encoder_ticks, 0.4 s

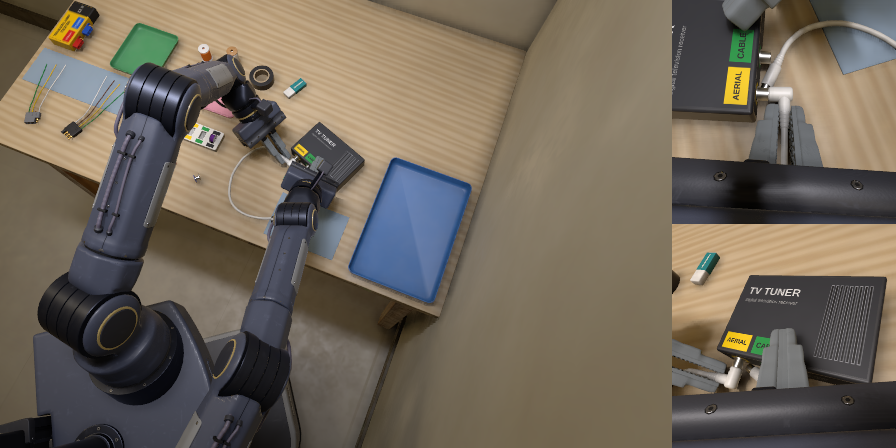R joints -48 103 16 32 135 -8 31, 479 476 831, 37 74 -56, 77 -58 -26, 0. L joints 46 54 -26 69 49 75 33, 403 528 804, 35 -58 -74, -86 -51 -1, 9. Torso joints 528. Camera 397 18 1792, 8 30 -95, 97 -26 0
1505,3219,2228,2416,3588,1952,2402,0,2576,2663,1751,2831,2607,2903,2425,9,528

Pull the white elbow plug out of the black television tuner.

1512,3249,2256,2384,3586,1925,2372,0,2578,2660,1748,2843,2593,2916,2415,0,527
